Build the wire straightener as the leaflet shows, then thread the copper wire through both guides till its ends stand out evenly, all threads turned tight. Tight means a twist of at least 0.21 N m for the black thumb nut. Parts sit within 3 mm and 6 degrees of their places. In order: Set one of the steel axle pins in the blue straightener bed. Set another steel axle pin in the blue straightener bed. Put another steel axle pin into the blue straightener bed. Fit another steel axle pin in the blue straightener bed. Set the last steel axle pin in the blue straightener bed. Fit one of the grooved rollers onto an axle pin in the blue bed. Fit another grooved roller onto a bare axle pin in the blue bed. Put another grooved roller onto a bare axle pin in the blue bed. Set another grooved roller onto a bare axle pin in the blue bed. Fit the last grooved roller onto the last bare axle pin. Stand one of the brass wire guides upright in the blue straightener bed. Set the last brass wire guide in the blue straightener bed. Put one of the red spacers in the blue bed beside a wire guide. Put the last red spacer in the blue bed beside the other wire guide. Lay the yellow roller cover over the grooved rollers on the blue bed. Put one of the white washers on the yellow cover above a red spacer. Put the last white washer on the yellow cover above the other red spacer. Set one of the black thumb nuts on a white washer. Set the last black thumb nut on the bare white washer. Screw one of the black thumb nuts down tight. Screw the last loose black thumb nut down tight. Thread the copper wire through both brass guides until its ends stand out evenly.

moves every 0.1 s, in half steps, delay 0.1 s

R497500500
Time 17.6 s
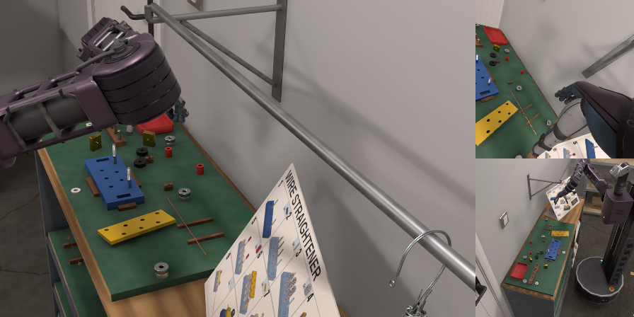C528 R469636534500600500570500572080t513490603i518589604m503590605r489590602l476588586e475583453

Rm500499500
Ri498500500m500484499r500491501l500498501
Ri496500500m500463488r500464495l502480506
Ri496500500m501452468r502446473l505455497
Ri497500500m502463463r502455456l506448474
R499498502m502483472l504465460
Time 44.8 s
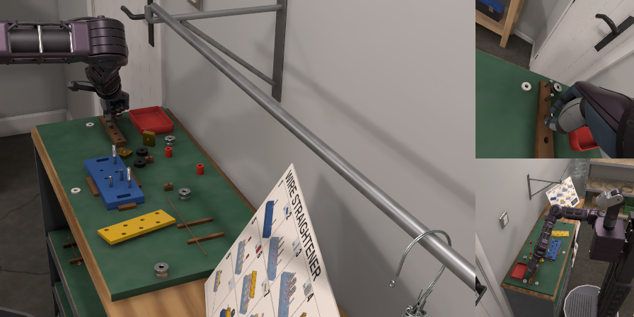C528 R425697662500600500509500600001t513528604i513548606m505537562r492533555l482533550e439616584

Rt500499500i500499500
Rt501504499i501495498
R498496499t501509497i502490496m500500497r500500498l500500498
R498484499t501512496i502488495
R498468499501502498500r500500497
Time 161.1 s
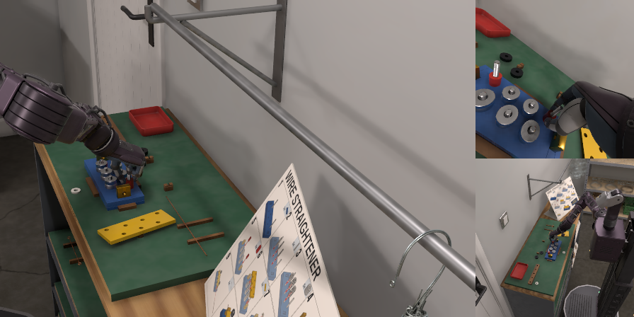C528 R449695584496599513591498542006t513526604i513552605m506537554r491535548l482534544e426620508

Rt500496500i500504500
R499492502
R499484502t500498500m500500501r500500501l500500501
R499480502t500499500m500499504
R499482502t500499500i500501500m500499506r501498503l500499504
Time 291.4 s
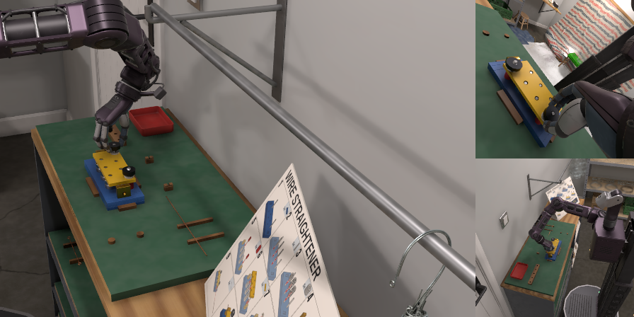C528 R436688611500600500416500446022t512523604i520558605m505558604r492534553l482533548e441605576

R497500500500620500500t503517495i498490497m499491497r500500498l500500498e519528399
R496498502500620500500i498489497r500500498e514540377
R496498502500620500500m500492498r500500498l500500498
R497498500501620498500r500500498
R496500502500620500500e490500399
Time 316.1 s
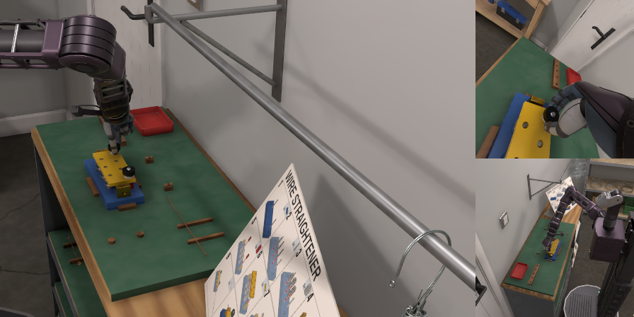C528 R436689611499600500499500600021t510521604i520556605m505555605r491535547l482535543e441604536

R497500503498540499500t506509498
R497502503498568499500i499497499
R497502503498600499500t506514497i499495499m500497499e492578485
R500500503501620498500t506518495i499493499m500495499e500570521
R500498503501614498500t506520494i499492498m500494498e510546549
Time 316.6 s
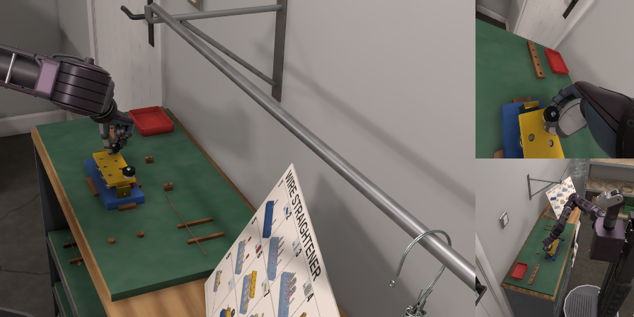C528 R436689611499600499560501580021t511522604i520556605m505556604r491536547l482535543e439621531

R499498504501572498500
R500500506500530497500t506517495m500495498
Rt506515496i499494498m500496499
Rt506514496
Rt505513497i499495499m501497499
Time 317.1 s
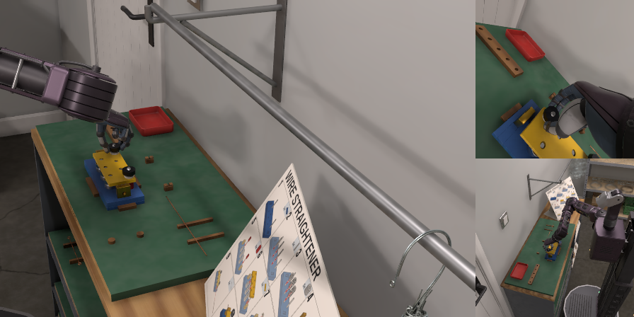C528 R436689611500600500582500557021t511522604i520556605m504556605r491536547l482535543e440624537

R499500504498498499500t503506499i500497500m500499500
R499500504498496499500t499500500i501500500m500500499
R499500504499468502500t500498500i500502500m500502500
R500500503499424502500t500496500i500504500m500504500
R500502500497392500500i500505500m500504500e493446454
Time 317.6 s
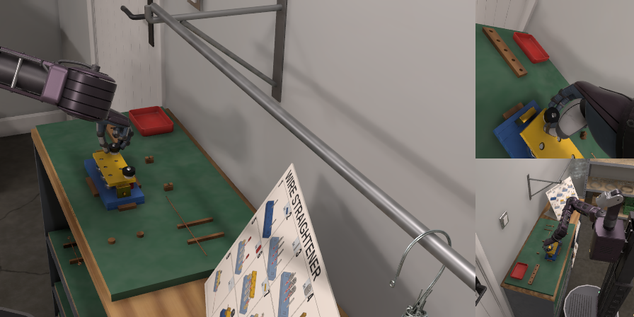C528 R436689612499600499566501575027t510518604i520558605m505558605r491536547l482535543e439622533

R498502499500380500500i500503500
R499498502502402501500t501499500r500500501l500500501
R502494504503440500500i500501500r500498505l501498502e509434529
R502496504501466498500t502500500r500499504l500498504
R499500502500476500500m501501501r500498504l500499503
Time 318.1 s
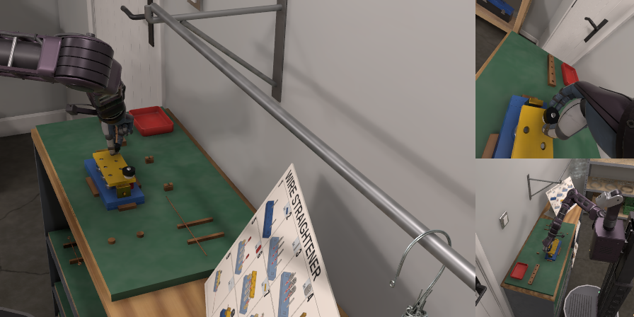C528 R436689612500600500500500600032t512517604i520562605m505561605r492534551l482533546e441606535

R497500500500478500500r500500504l500500502
R498500499499478502500r500500504l501500501e504458541
R500500500498476499500l501500501e503478524
R502500501498476499500r500500502l500500501
R499500502500476500500l500500501
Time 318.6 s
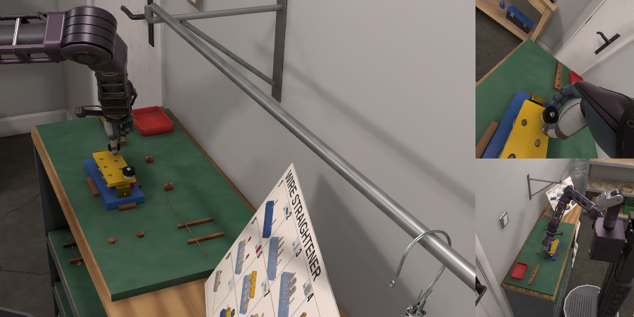C528 R436689611501600499482501598032t512517604i520562605m506562606r492534555l482533547e442599541

R496498502502476501500l500500501
R497500500500462500500l500500501e496564468
R497500500498434499500l500500501
R497500500500412500500l500500501
R496498502502394501500
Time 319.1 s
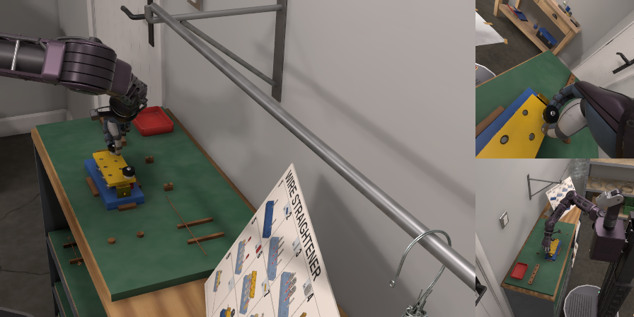C528 R436689611500600499442501581032t512517604i520562605m506562606r492534555l482533549e441614537

R496498502500384500500l501500501e512530571
R497500500500380500500e514506594
R499500502500380500500e510490607
R500498500500378500500e504466620
R498498499500378497500e496450621
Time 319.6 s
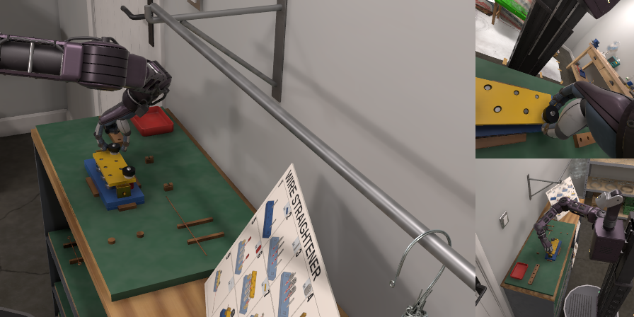C528 R436689612499600501400499493032t512517604i520562605m506562606r492534556l482533550e444615560

R498498499500378497500
R501498498500386497500t500505500i500495500m500494500e476440607
R501498498497428497500
R501498498i500494500
Rt500501500i500498500m500498499
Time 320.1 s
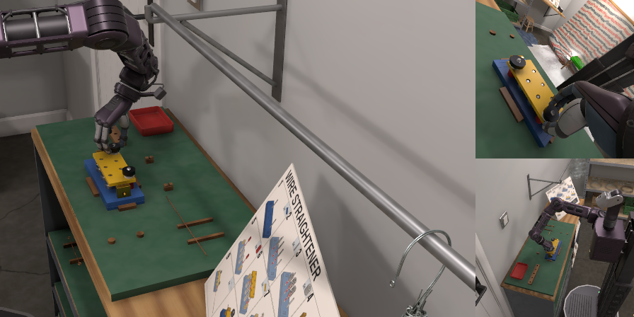C528 R436689611499600500431500428025t513521604i520559606m505558606r492534556l482533550e440605580

R501500498501510498500t501506499i499496499m500496498r500500499l500500499
R500500500501548498500t502513496i499493498m500493497r500500497l500500498e508502473
R499500502501590498500t502518494i499491497m499491496
R500500500500616500500l500500498e519522411
R498500499500622500500t503517495i499489497m499490497r500500498l501500498e519538387
